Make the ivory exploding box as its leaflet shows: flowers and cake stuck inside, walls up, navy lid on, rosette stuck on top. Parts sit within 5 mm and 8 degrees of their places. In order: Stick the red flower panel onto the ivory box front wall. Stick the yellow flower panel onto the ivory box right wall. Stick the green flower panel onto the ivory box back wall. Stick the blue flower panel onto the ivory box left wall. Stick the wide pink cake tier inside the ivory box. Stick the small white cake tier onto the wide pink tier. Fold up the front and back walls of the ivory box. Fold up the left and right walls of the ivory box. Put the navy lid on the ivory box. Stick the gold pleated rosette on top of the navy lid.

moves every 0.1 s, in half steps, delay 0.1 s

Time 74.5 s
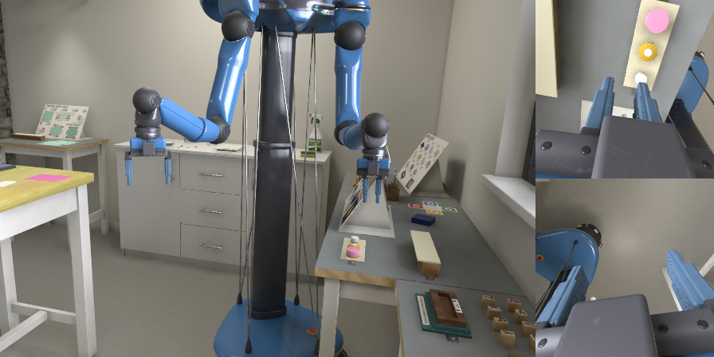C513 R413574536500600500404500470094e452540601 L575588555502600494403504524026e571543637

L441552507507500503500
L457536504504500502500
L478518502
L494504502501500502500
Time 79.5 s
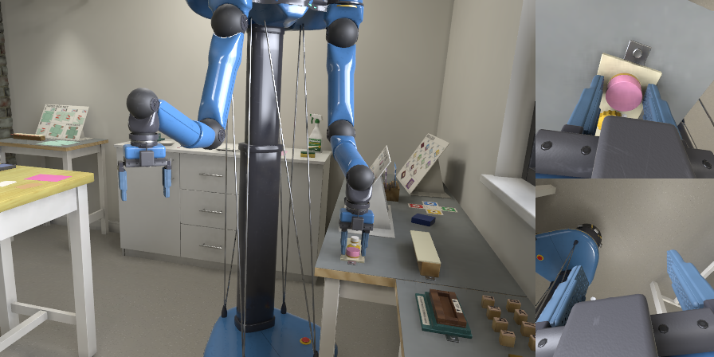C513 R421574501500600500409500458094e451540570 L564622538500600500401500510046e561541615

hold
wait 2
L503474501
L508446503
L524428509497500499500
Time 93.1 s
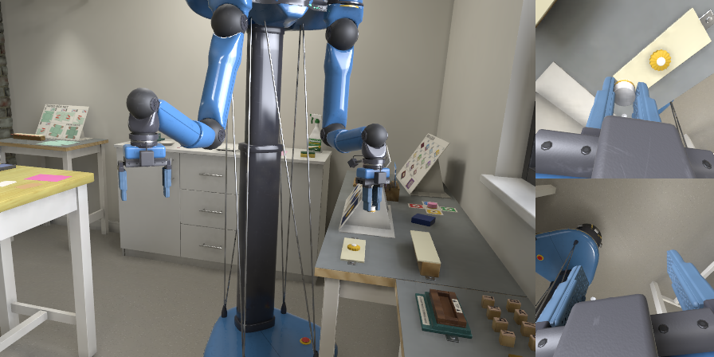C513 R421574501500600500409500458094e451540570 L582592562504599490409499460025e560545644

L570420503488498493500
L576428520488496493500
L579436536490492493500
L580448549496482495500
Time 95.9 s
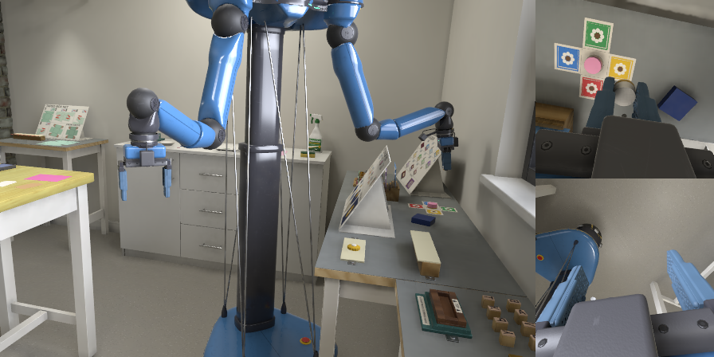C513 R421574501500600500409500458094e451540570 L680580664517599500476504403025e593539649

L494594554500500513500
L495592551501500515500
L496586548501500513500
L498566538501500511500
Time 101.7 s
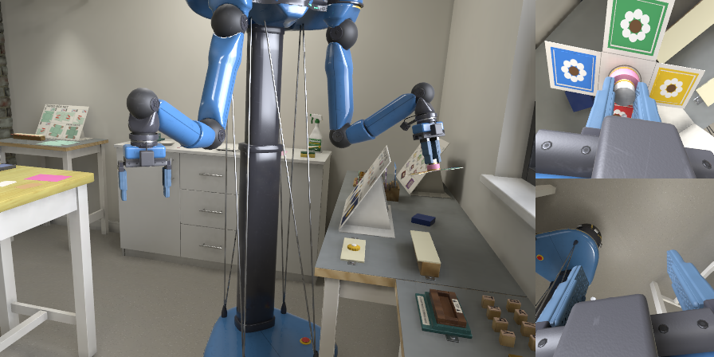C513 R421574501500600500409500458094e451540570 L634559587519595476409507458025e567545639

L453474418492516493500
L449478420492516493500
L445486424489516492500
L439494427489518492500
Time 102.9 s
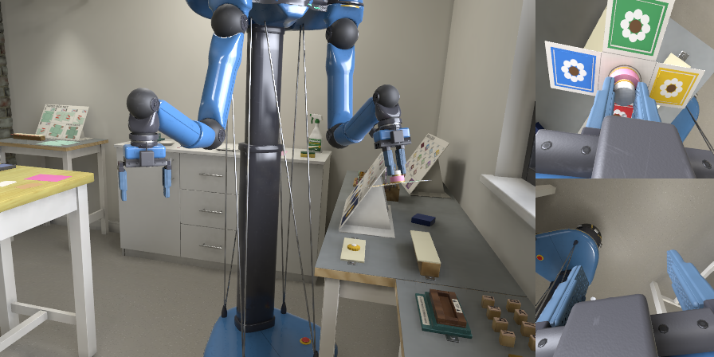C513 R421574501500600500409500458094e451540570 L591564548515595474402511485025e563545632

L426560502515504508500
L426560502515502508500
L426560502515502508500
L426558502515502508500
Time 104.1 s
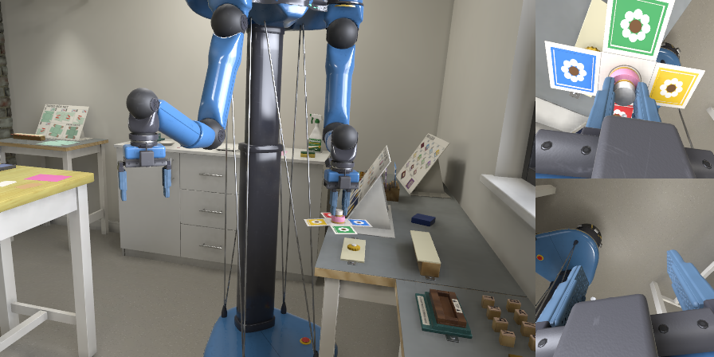C513 R421574501500600500409500458094e451540570 L552595548500600500400500491025e559544628

B501499501
B502496506
B504491517
B507485529
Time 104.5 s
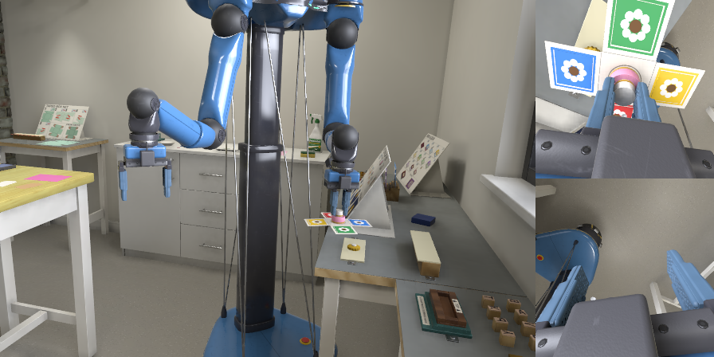C513 R421573500500600500410500457094e451540569 L553595548500600500400500490025e558544628

B510478540
B513473550
B515469559
B518465566
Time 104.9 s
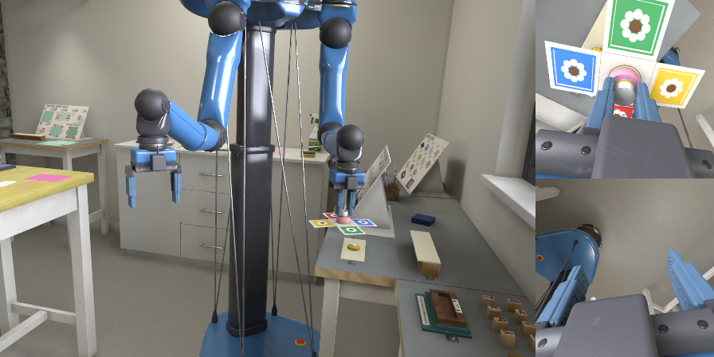C513 R432573483500600500415500447094e453540556 L557595547500600499402500478025e553544627

B519463571
B520461574
B520461575
B520462574
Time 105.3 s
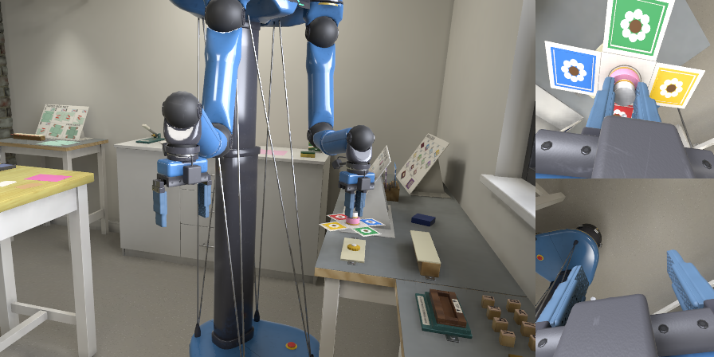C513 R456574456500600500429500430094e461540532 L564595546500600500409500458025e544544623

B518463571
B517466565
B515470558
B513474549
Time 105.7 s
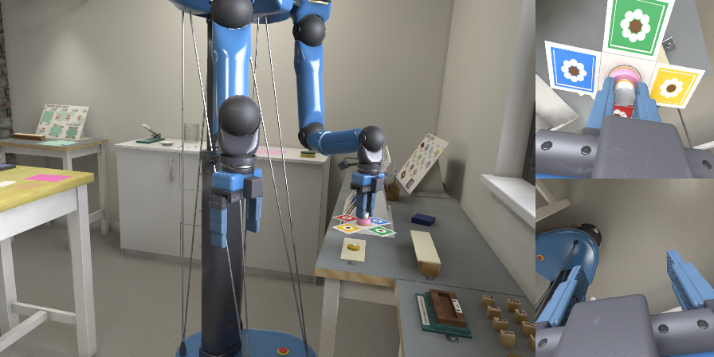C513 R486574435500600500446500416094e475540511 L572595546500600500421500439025e535544617

B509479539
B507485528
B504492516
hold
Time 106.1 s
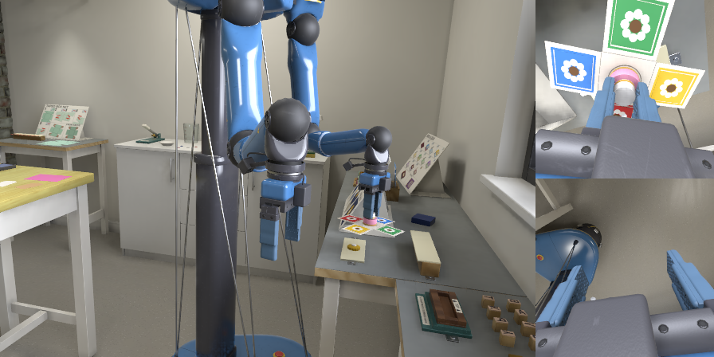C513 R506574426500600500457500410094e484540500 L577595547500600500429500430025e531544613

hold
hold
hold
hold
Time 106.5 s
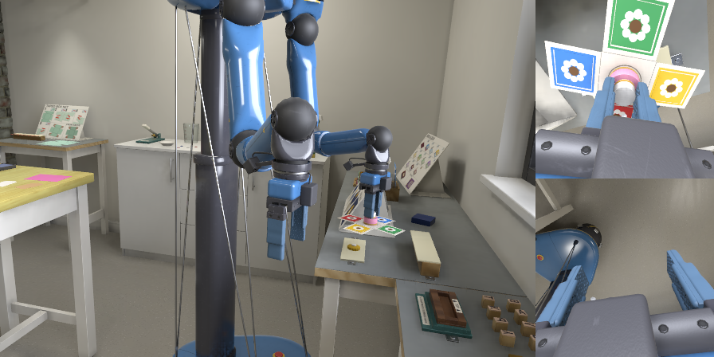C513 R507573427500600500458500409094e485540499 L577595548500600499430500429025e531544613

hold
hold
hold
hold
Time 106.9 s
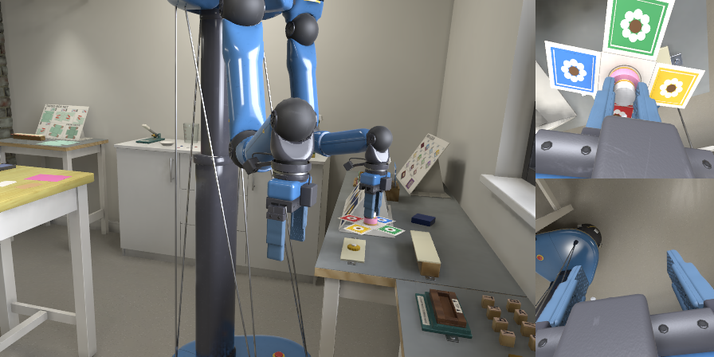C513 R507574426500600500458500409094e485540499 L577595547500600500430500429025e531544613

hold
hold
hold
R502502501 L501500496
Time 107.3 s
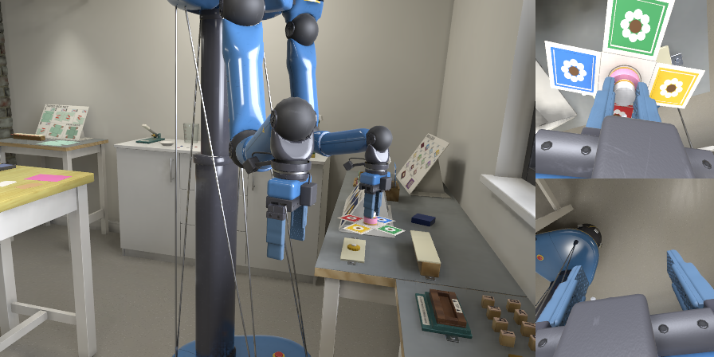C513 R507574427500600500458500409094e485540499 L577595548500600499430500429025e531544613

R510508509503506497500 L504502478495500505500
R522518520504514491500 L507506456491500510500
R535528532508520486500 L514510438488498513500
R546534539513526483500 L516512426486498515500
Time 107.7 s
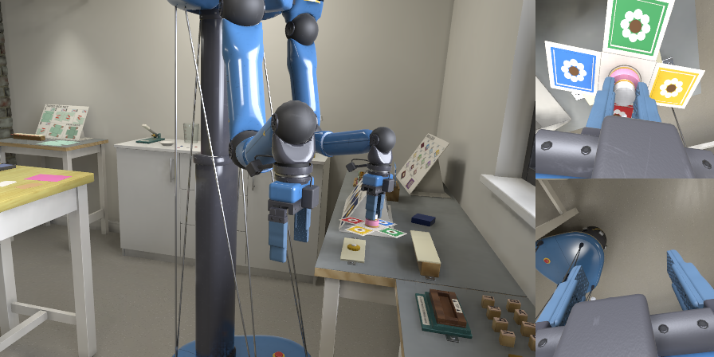C513 R509576429503600501453503412094e485541501 L578596543496600496430495429025e534543610

R547534541515528481500 L517510422484498514500
R544532545517528482500 L514510425484498514500
R543530547519528484500 L510508439486500513500
R541528548522528487500 L507504456490500508500
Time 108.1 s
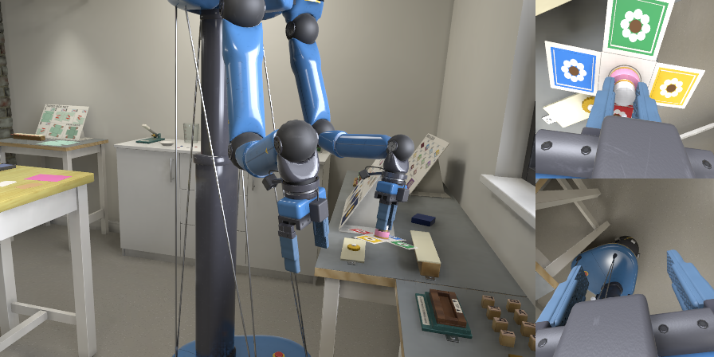C513 R519583438518598510437519425094e484542506 L581598526485598485432479430025e542539599

R538526545522526487500 L506500479
R535526547522526487500 L502500494498500501500
R535524547523526490500 L500498500
R533524546527526493500
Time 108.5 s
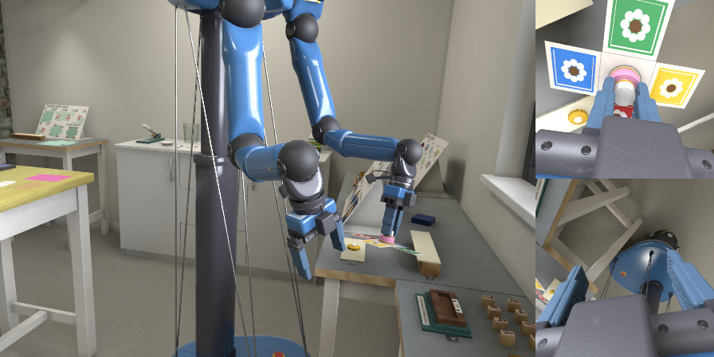C513 R528590448530593522426537444094e483543510 L583599520481596481433473431025e546537595

R531524546526524495500
R528522543526524495500
R526520542528524495500 L500500500
R526520542528524497500
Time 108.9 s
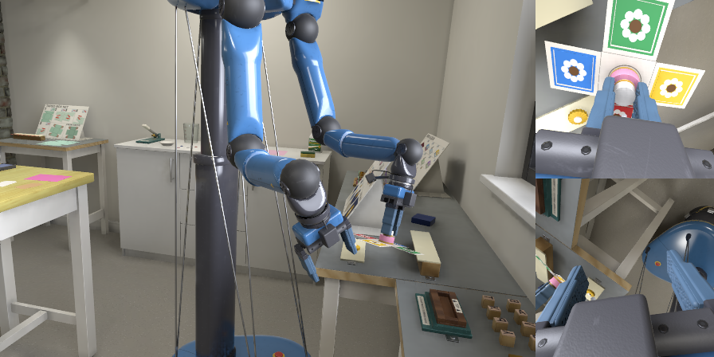C513 R535595458540586533419550468094e483544513 L583599520481596480433473431025e545537595

R524520542529522499500
R522518541529522499500
R523516537529522499500
R521516537531520502500
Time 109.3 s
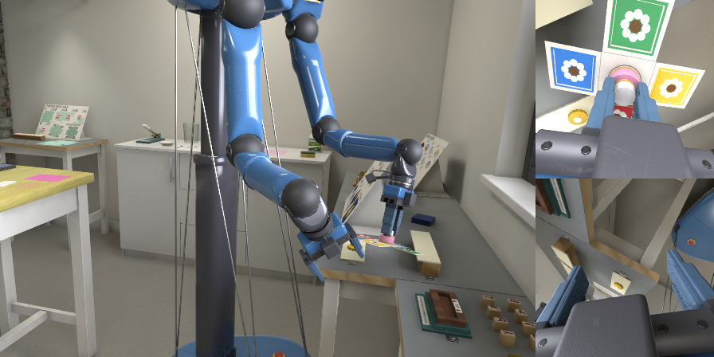C513 R541600468547577544416554495094e482544515 L583599520481596480433473431025e545537595

R520516534530520504500
R518516534530520504500
R518516532530520504500
R517514529530518506500
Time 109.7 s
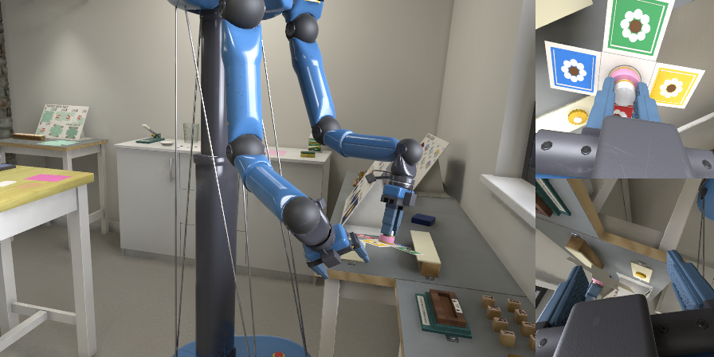C513 R545604476553566553416550521094e482544515 L583599520481596480433473431025e545537595

R515514529531518508500
R515514529531518508500
R516514527531518508500
R514514524531516508500
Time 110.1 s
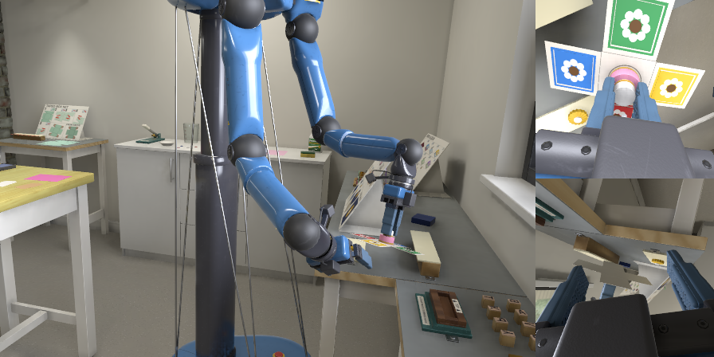C513 R549607482558556559418538543094e483544514 L583599520481596480433473431025e545537595

R513512522530516510500
R513512520530516510500
R513512520532516511500
R511510520530514512500
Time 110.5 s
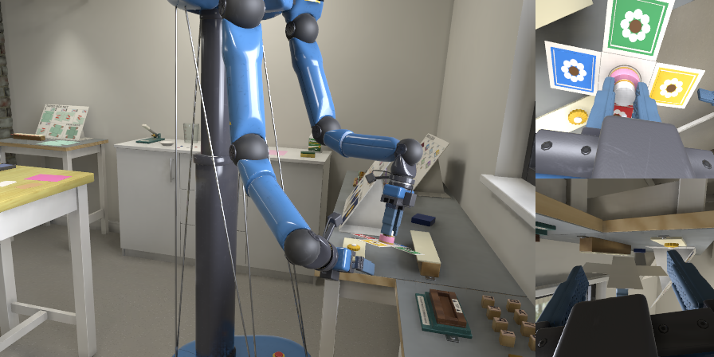C513 R552610487562546564423519561094e485543511 L583599520481596480433473431025e545537595

R509508513524510511500
R506506508517508507500
R503502505
R499500502502502501500
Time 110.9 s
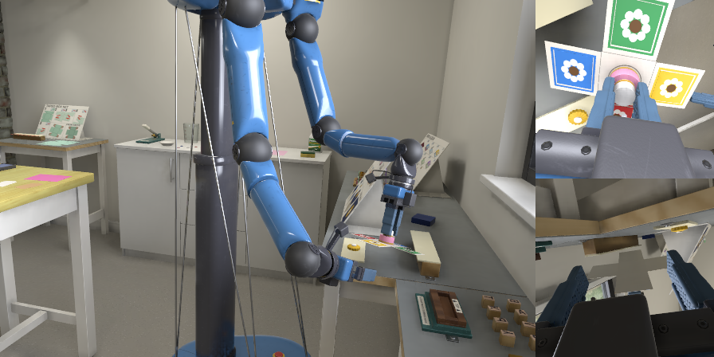C513 R555612490564538567428501569094e487543508 L583599520481596480433473431025e545537595

hold
R500500500
R503502503 L500500500
R515514514 L500508500
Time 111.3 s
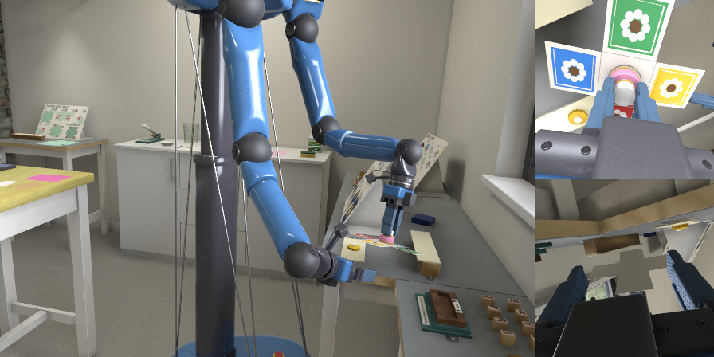C513 R555612491565537567428500570094e487543508 L583599520481596480433473431025e545537595

R526528528 L500516500
R535530538 L500520500
R542526544 L500520500
R545516547 L500520500
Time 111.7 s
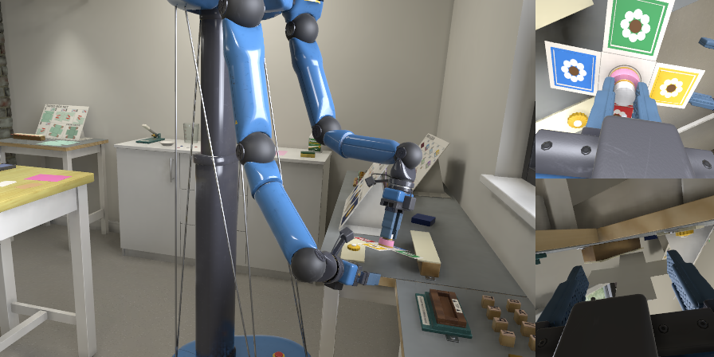C513 R560617496565537567428500570094e490542507 L583602520481596480433473431025e546537595

R545506547 L500518500
R543504547 L499518502
R544502545500500500500 L499518502
R537502539 L500520500
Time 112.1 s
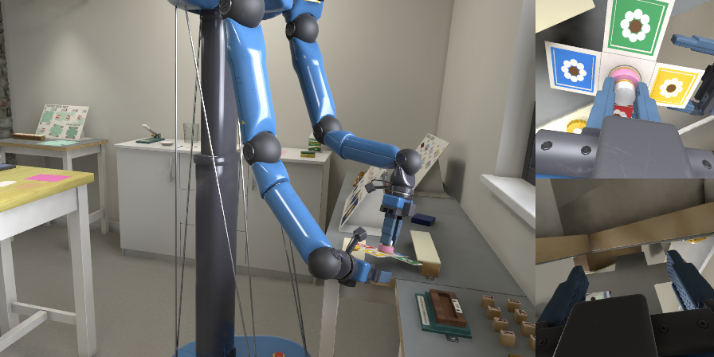C513 R570620507564537567428500569094e493542510 L583607520481596480433473431025e546536594

R529502530 L500518500
R520504520 L500514500
R510504509 L500510500
R503504503 L500508500501500498500
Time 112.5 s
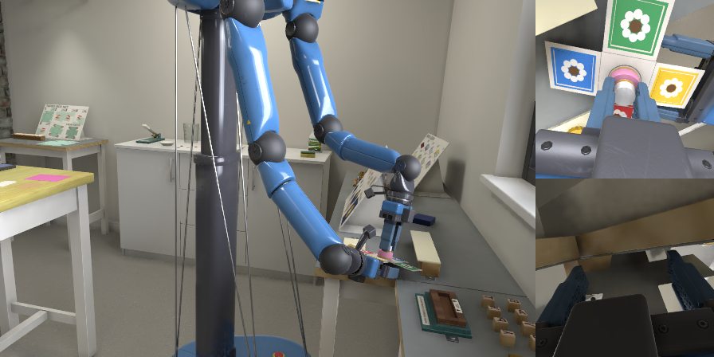C513 R577621514564537567428500569094e497541511 L583611520481596480433473431025e547536593

L498508499501500498524
L498506499
hold
hold
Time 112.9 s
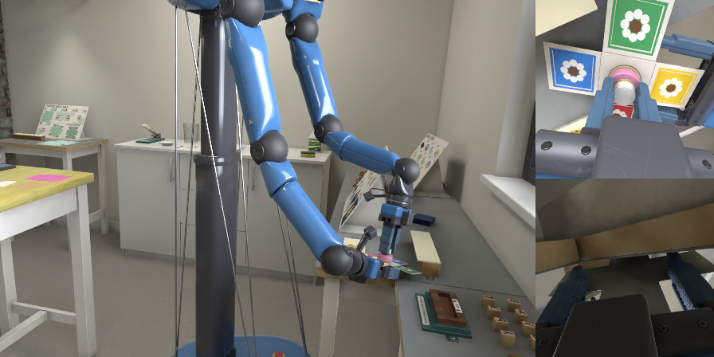C513 R577621514565537567428500570094e497541510 L583613520482596481433473431033e547536593

hold
hold
L500502500
L497514497
L495526495502500499500
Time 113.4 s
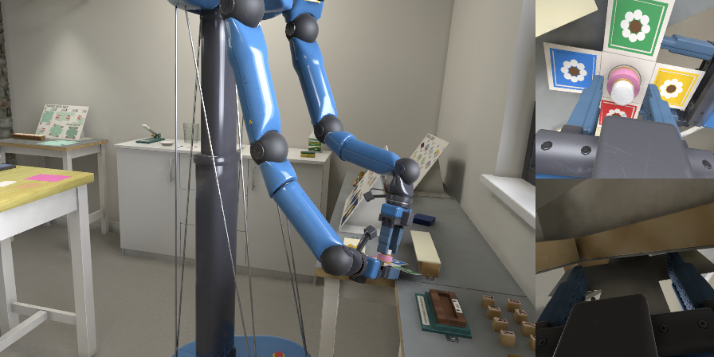C513 R577621514565537567428500570094e497541510 L583613520482596481433473431049e547536593

L493528494503500497500
L495524497503500495500
L497520497508500494500
L497516497511500490500
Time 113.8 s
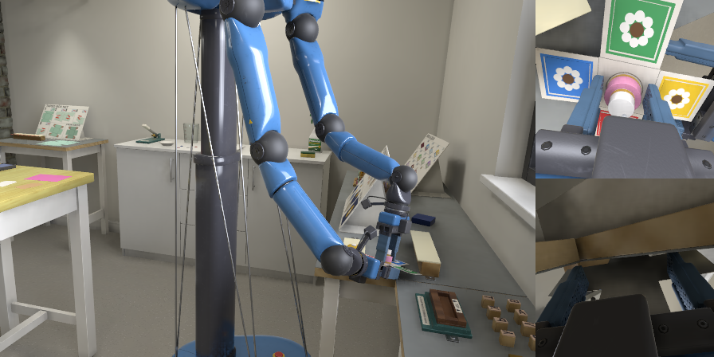C513 R578621514565537567428500570094e497541510 L581619519484597483432476430049e547534590

L497516497511500489500
L496516499511500489500
L499514498512500487500
L500514500512500487500
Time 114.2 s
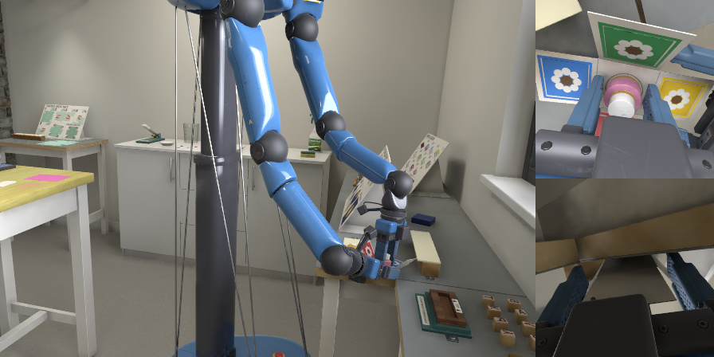C513 R577621514565537567428500570094e497541510 L581622518491599491431488429049e547532585

L498512499511500490500
L500508500508500492500
L500504500
hold
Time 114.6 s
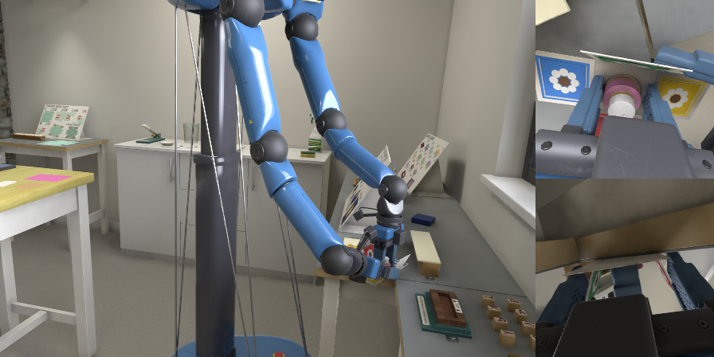C513 R577621514565537567428500570094e497541510 L581625518500600499431499428049e547530581

L499502502500500500500
R500500500500500500490
R500500500500500500490
R500500500500500500490
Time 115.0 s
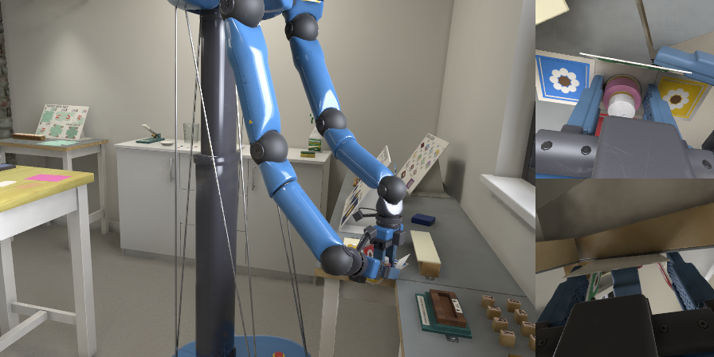C513 R577621514565537567428500570094e497541510 L581625518500600500430500428049e547529580

hold
R500498500500500500487
hold
hold
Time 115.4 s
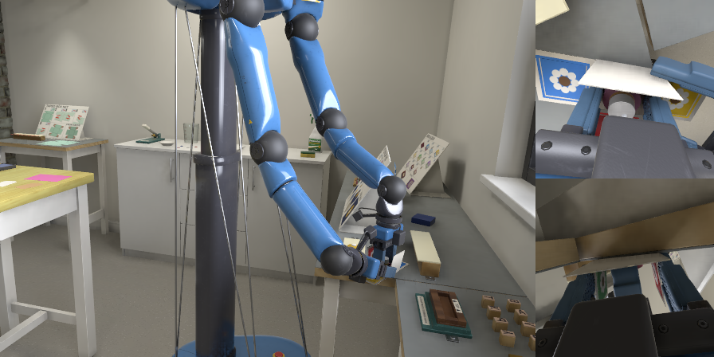C513 R577621514565537567428500570074e497541510 L581625518500600500430500428049e547529580

hold
R500500500500500500490 L500498500
R500500500500500500490 L500478500
R500500500 L500456500500500500535
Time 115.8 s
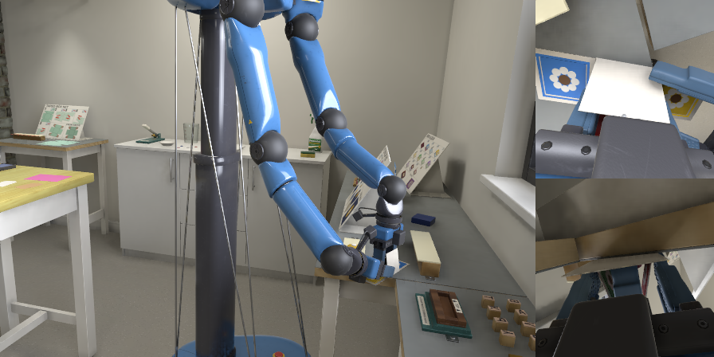C513 R577621514565537567428500570065e497541510 L581624518500600500430500428049e547529580

L499442502
L499436502
L501442502
R500500500500500500503 L502452501500504500500
